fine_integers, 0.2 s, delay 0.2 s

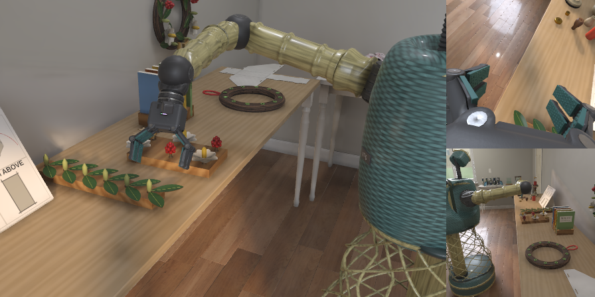R 722 39 196, 18 55 -82, 95 -31 0, 112. Base. Camera 644 986 684, -7 -90 -43, -100 7 2
72202,3939,19650,-21869,-15854,-6944,11192,0,0,0

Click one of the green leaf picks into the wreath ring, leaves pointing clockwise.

75312,-4741,17153,-24099,-15362,-5375,11194,-18,0,6
